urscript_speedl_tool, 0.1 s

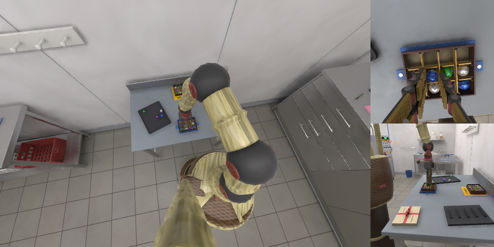R 3 946 363, 1 100 -1, 99 -1 12, 23. Base. Camera 999, 0 93 36, 100 0 0

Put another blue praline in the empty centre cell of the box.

speedl(in_tool([0.000, 0.000, 0.000, 0.00, 0.00, 0.00]), a=5)
rq_move(191)
set_base([0.000, 0.000, 0.00])
